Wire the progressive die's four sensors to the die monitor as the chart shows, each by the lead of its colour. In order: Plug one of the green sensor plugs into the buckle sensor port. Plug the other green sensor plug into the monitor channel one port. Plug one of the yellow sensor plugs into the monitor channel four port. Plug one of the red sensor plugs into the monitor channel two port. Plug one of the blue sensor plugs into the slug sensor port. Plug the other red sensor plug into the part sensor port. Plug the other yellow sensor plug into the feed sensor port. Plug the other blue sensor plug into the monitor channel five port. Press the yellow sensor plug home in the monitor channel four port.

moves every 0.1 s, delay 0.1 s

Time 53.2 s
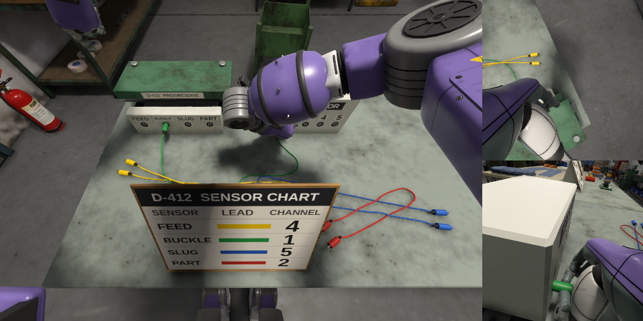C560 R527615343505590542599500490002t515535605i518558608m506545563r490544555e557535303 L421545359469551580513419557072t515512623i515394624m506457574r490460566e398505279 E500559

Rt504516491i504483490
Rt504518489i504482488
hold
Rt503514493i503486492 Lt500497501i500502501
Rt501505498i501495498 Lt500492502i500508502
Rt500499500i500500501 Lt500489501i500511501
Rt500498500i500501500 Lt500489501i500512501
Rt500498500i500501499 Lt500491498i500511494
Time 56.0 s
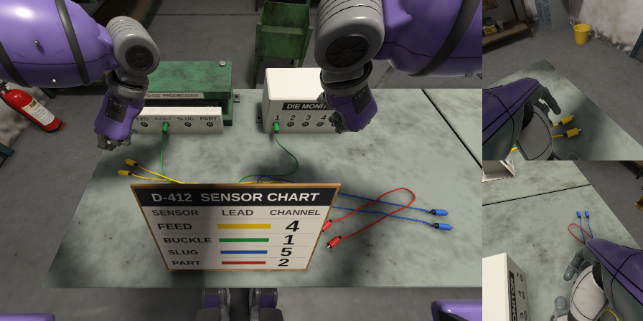C560 R552575323498582557574539446016t517525606i517568608m506543574r490540566e596512285 L426594321466588532536481591043t515493618i515413619m506457575r490460566e401521286 E500559

R525472507507514507500 L498535486488502503500
R523473511508515507500 L493531495492501502500
R521475515508515507500e511493484 L491525501495501502500
R520477518508514506500 L493518503497501501500
R519478523509515505500 L496510502
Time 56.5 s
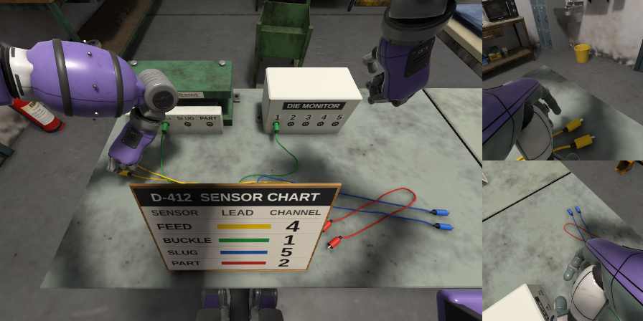C560 R567558330506572569548558435016t517525606i517568608m506543574r490540566e608508271 L423612315461591517539500592043t515493618i515413619m506457575r490460566e407531291 E500559

R517481527510515505500 L498503501500500500500
R514483531510514505500
R512485534511515504500 L500500500
R511486536511515503500
R510487537511514503500
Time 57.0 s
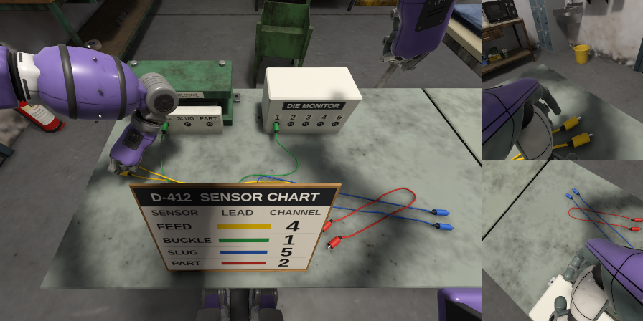C560 R574549346519561577526572436016t517525606i517568608m506543574r490540566e606507273 L423612315461591517539500592043t515493618i515413619m506457575r490460566e407532291 E500559

R509488534510513503500
R508490528508511502500e488496511
R505494516505506501500e492494506
Re498497501
hold
